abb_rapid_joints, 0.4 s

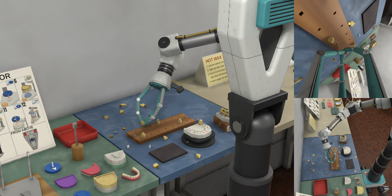R joints 60 30 -83 70 112 -64 -87, 551 -22 41, -24 63 -73, -29 68 68, 1, tips 0 0 196, 10 4 199, -9 1 198. Torso joints 515. Base. Camera -753 878 869, 74 -52 -42, -58 -82 -1
MoveAbsJ [60.1,29.5,-83.1,70.2,112.4,-63.8,-87.2], vmax, fine, tool0;
g_MoveTo 1.3;
Set_thumb [0.0,0.5,196.5];
Set_index [10.4,4.1,198.5];
Set_middle [-9.4,0.9,197.9];
Set_torso [515.1];
Set_base [0.0,0.0,0.0];

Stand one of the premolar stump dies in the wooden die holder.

MoveAbsJ [58.7,29.2,-81.9,68.3,113.3,-63.8,-90.1], vmax, fine, tool0;
g_MoveTo 0.0;
Set_thumb [0.0,2.0,195.8];
Set_index [0.0,-0.5,194.5];
Set_middle [0.0,0.1,195.1];
Set_base [0.0,-0.2,0.0];
